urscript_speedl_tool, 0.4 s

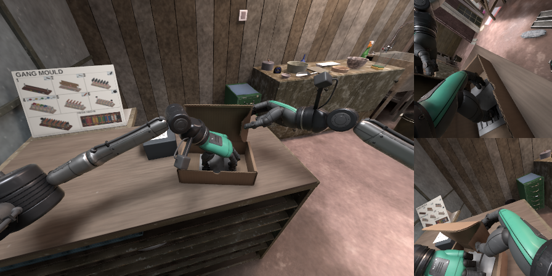R 119 254 399, -90 44 4, 4 -1 100, 29, tips 13 22 125, 24 67 125, 7 66 126, -10 40 66, -21 39 60. L 33 379 330, 0 98 22, -100 -1 2, 63, tips 15 -8 124, 24 -86 125, 7 -85 126, -10 -40 66, -21 -39 59. Base. Head 6 32. Camera 423, -1 63 78, 100 1 0

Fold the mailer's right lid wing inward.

speedl(in_tool([0.005, 0.006, 0.010, 0.07, 0.03, -0.03]), a=5) # right
rq_move(246) # right
set_thumb([0.003, 0.043, -0.010]) # right
set_index([-0.004, -0.014, -0.004]) # right
set_middle([0.000, -0.026, -0.008]) # right
set_ring([0.000, 0.000, -0.007]) # right
set_little([0.001, 0.000, -0.006]) # right
speedl(in_tool([0.000, 0.000, 0.000, 0.00, 0.00, 0.00]), a=5) # left
rq_move(92) # left
set_thumb([0.000, 0.000, 0.000]) # left
set_index([0.000, 0.000, 0.000]) # left
set_middle([0.000, 0.000, 0.000]) # left
set_ring([0.000, 0.000, 0.000]) # left
set_little([0.000, 0.000, 0.000]) # left
set_base([0.000, 0.000, 0.000])
set_head([0.00, 0.00])
